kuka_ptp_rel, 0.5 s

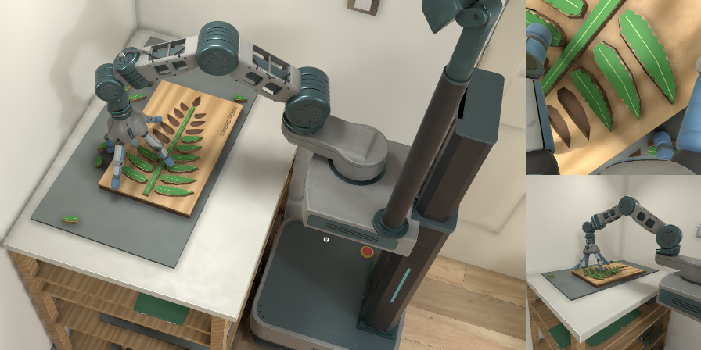R joints 7 -23 50 72 -12 69 30, 630 128 47, -22 1 -98, 97 -7 -22, 160, tips 0 -93 157, 124 0 139, 0 93 157, -124 0 138. Torso joints 594. Base. Camera 91 1109 1491, 11 -58 -81, -95 -29 8

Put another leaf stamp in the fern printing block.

PTP_REL {A1 1.04, A2 0.69, A3 0.05, A4 -0.75, A5 0.60, A6 0.85, A7 -2.20}
